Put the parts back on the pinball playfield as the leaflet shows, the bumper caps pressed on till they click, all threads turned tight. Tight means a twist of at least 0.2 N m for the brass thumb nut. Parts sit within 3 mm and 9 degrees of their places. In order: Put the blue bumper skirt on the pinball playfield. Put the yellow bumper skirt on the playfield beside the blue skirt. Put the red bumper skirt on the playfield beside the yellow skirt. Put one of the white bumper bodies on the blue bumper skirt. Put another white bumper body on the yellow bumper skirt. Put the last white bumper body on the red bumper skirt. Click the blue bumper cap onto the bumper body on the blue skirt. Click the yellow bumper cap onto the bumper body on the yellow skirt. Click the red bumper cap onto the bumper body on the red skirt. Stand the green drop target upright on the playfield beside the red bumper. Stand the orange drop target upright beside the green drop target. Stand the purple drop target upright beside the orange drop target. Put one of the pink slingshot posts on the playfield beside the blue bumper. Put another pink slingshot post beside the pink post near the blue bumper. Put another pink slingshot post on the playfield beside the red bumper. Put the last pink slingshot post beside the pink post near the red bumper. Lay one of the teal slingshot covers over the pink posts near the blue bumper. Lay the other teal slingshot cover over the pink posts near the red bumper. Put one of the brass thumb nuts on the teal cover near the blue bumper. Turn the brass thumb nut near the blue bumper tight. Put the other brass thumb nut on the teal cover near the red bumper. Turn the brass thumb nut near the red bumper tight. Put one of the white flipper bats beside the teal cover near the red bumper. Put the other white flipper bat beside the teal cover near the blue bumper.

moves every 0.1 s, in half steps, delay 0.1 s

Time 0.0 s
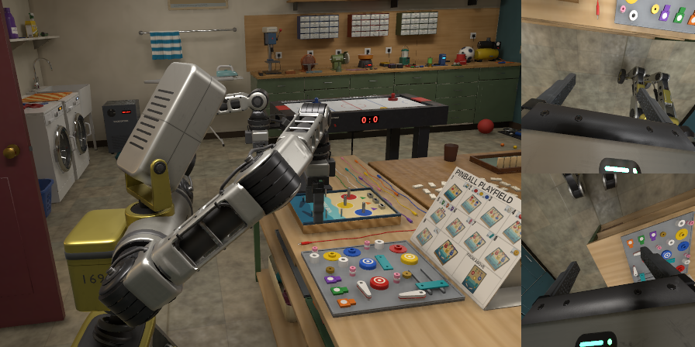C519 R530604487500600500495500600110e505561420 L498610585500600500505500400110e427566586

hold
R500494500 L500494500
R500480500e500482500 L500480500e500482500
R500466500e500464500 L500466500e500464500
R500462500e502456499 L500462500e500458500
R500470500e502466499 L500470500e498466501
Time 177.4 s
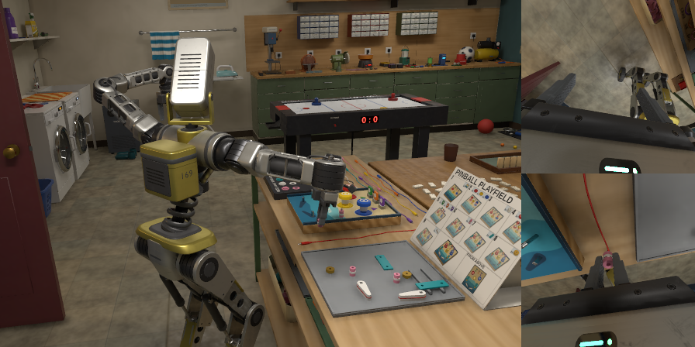C519 R549667610482598497516500401017e547602542 L397601738500600500576500435110e346558688

R527470593e536542588
R526472588
R524480580
R518492561
R510508536
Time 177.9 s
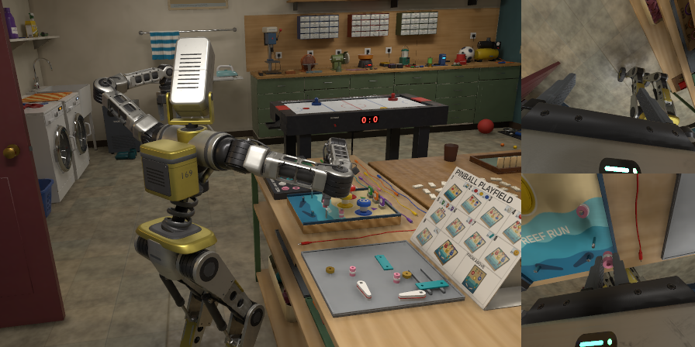C519 R556660634482598497516499401017e555614565 L397601738500600500576500435110e346558688

R505514515
hold
hold
hold
hold
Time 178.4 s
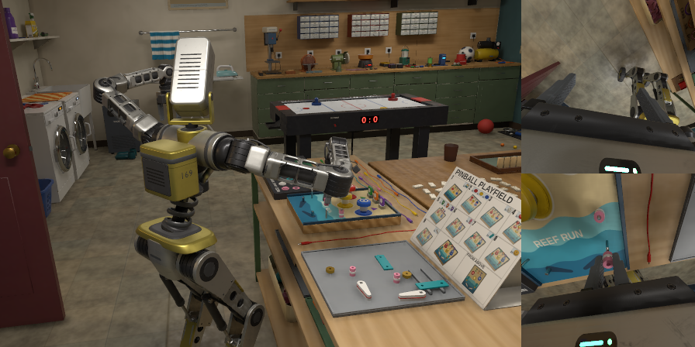C519 R558661639483598497516500401017e556616570 L396601738500600500576500435110e346558688

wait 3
R500510500501500502500
R500518500
R500520500
R500518500
R500522500
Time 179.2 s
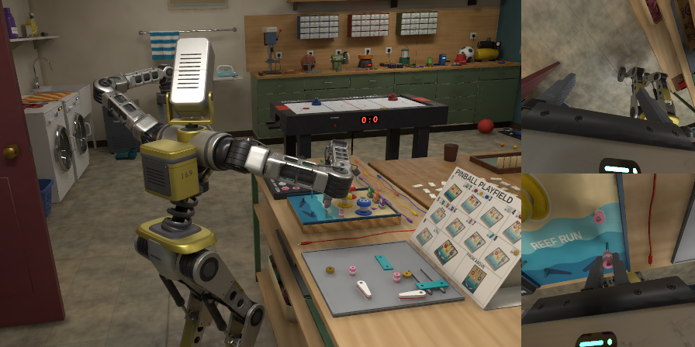C519 R558664639482598497516500401017e556617570 L397601738500600500576500435110e346558688

R500524500
R500516500
hold
hold
R500508500
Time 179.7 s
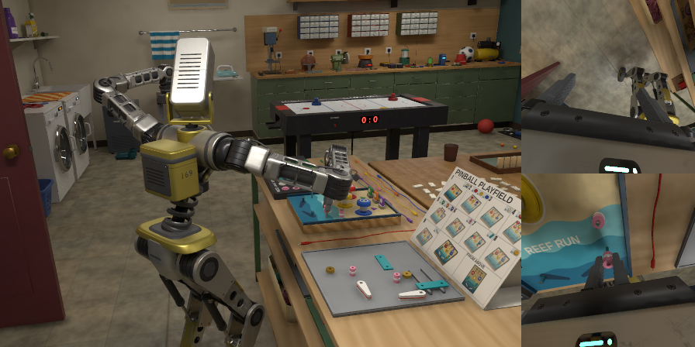C519 R557669639482598497516500401017e555618569 L396601738500600500576500435110e346558688

R500516500
R500524500
R500528500
R500524500
R500514500
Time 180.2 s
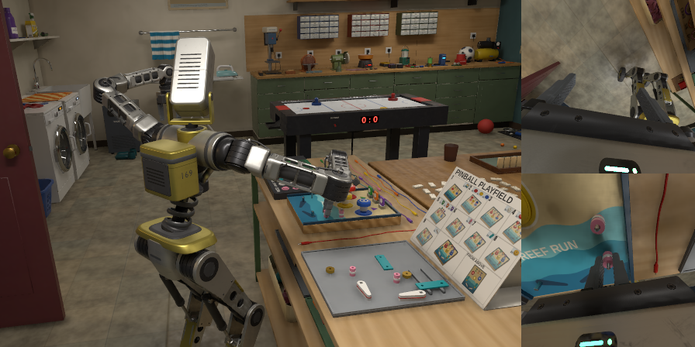C519 R557674639482598497516500401017e555619570 L397601738500600500576500435110e346558688

hold
hold
R500502500500500500512
hold
hold
hold
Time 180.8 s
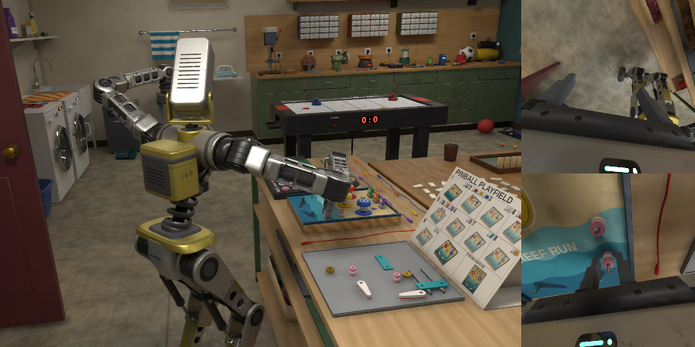C519 R558675639482598497516500401029e555620570 L396601738500600500576500435110e346558688

R500494500
R500484500
R500464494
R501444483
R504444459500500497500
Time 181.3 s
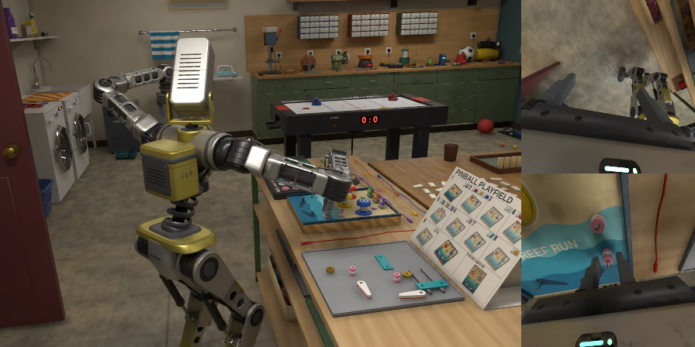C519 R557671639482598497516500401029e555619569 L397601738500600500576500435110e346558688

R507464428
R508488406500500494500
R510502399500500494500
R510508399500500494503
R509512400500500494500
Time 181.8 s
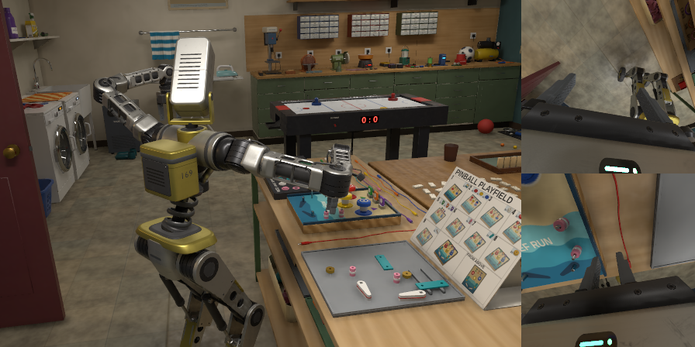C519 R559664619486599498516500401029e551608550 L397601738500600500576500435110e346558688

R509512400500500494500
R510510399500500494500
R510510399500500494500
R510512399500500494500e442438455
R510512399500500494503
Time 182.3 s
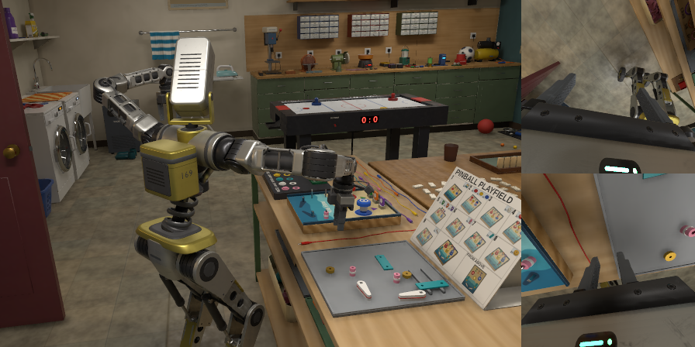C519 R562667592492600499516500401032e537588531 L396601738500600500576500435110e346558688

R510510399500500494500
R510510399500500494500
R510510399500500494500
R510514404500500494500
R509516416
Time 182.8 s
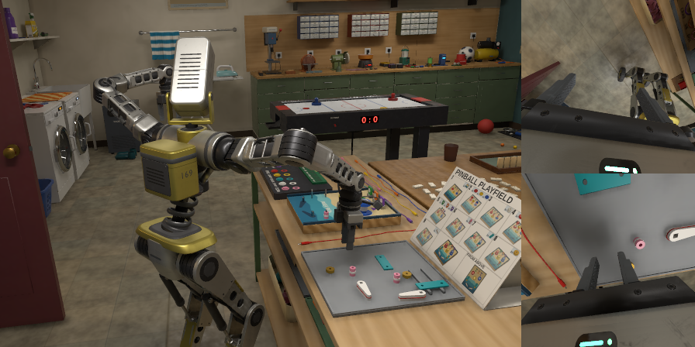C519 R565670564497600500516500401035e522575523 L396601738500600500576500435110e346558688

R507520438500500497500
R504522465
R501518486499500498500e500508497
R500508497499500498500
hold
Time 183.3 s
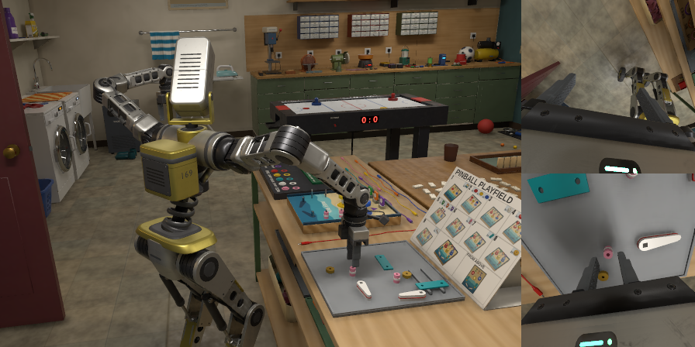C519 R566675550500600500516500401035e519574521 L397601738500600500576500435110e346558688

hold
hold
hold
R498510501
R498520501
R500530500
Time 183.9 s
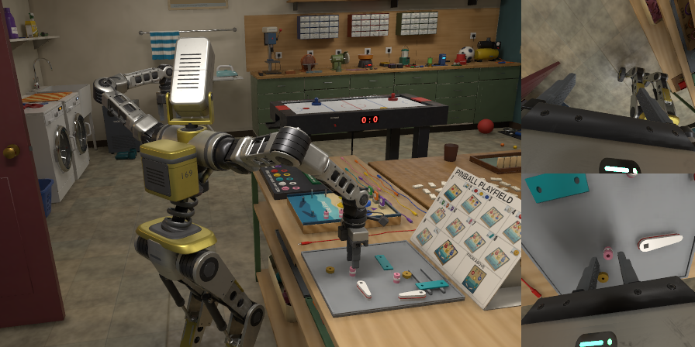C519 R566676550500600500516500401035e519574521 L396601738500600500576500435110e346558688

R500536500
R498528501
R498516501
R500506500
hold
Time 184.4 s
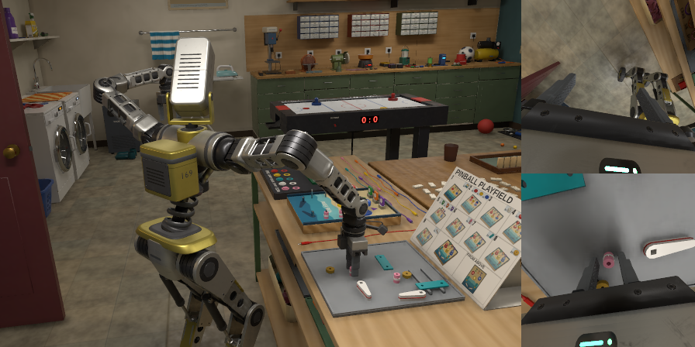C519 R566683550500600500516500401035e523577523 L396601738500600500576500435110e346558688

hold
R500500500500500500475
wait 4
R500500500500500500493
hold
hold
R500488500
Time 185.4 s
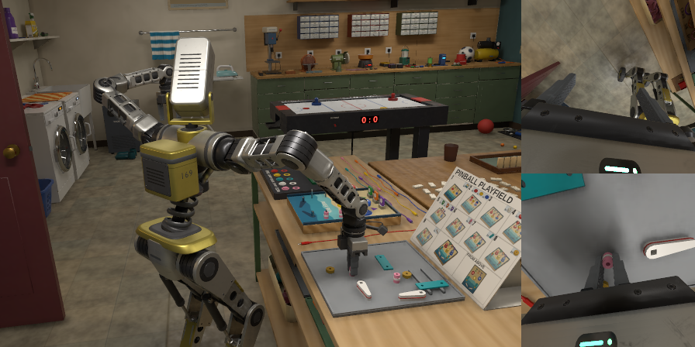C519 R566683550500600500516500401017e523577523 L396601738500600500576500435110e346558688

R501474507
R500466534
R498466565
R498472586
R498478599e532526512
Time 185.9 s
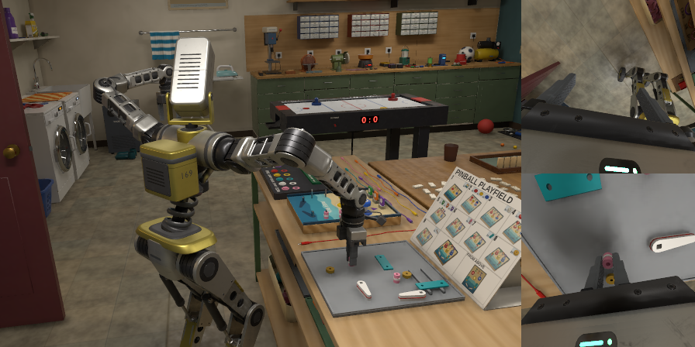C519 R566677557500600500516500401017e522576523 L396601738500600500576500435110e346558688

R499482606e541538517
R500482608e548546522
R499484606
R499482606
R496482606
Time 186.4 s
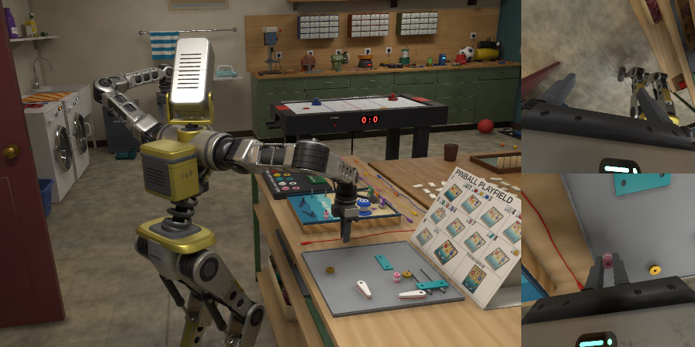C519 R566671585500600500516500401017e534586528 L396601738500600500576500435110e346558688

R498482605
R499482606
R499482606
R499482606
R499482606
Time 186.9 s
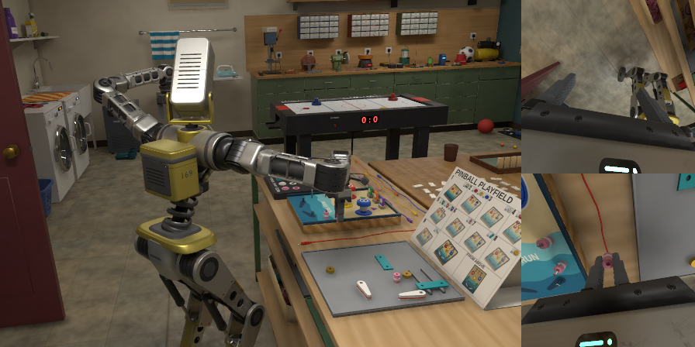C519 R565666614500600500516500401017e548604545 L397601738500600500576500435110e346558688

R499482606
R498482605e526532604
R496484606e520518606
R498482608e512516609
R499482606e505508607
